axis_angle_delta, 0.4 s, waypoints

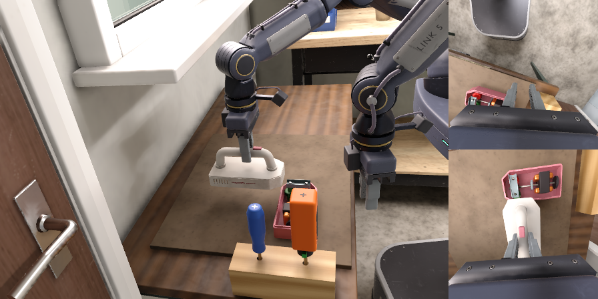R 623 43 153, 0 0 -100, 28 96 0, 18. L 402 220 134, 0 0 -100, 0 100 0, 25. Camera 611 809 625, 7 -86 -51, -99 0 -14

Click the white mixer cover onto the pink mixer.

right position: -1.8 1.5 0.6; rotation: 0.00 0.00 1.00 28.2; gripper: 0.0
left position: 0.0 0.0 0.0; rotation: 0.99 -0.05 0.09 0.1
